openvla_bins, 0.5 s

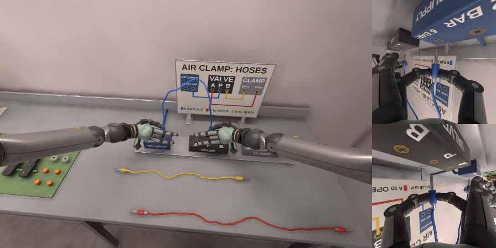R 111 28 843, -61 -12 78, -71 50 -49, 9, tips 0 -17 130, 23 83 144, 0 10 131, -23 82 144. L -103 20 849, 73 -6 68, -59 -56 58, 9, tips 0 16 129, 23 -77 145, 0 -11 132, -23 -81 144. Base. Camera 742, 0 -70 -71

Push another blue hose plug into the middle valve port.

127 141 132 128 128 131 0 128 128 128 128 128 128 128 128 128 128 128 128 127 130 133 146 144 115 0 128 128 128 128 127 127 128 128 128 128 131 129 128 128 128
